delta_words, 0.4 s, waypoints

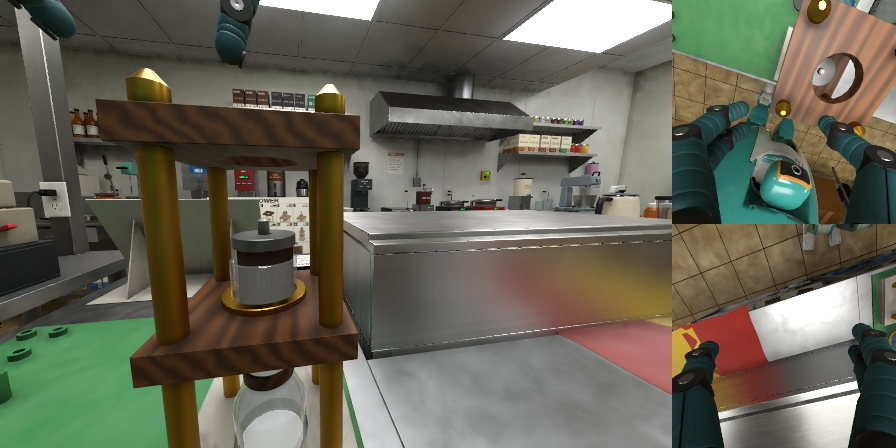R 342 -83 149, 0 100 0, -100 0 8, 126, tips 0 -75 146, 12 74 147, -12 74 147. L -106 -99 138, 0 100 0, 91 0 42, 67, tips 0 43 146, 12 -42 147, -12 -42 147. Base. Head 5 7. Camera 277, 0 13 99, 100 0 0

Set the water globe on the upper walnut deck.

R right 1 tipaway 0 L left 10 near 4 ccw 2 open 1t500500500i500500500m500500500 B500500481 E501500
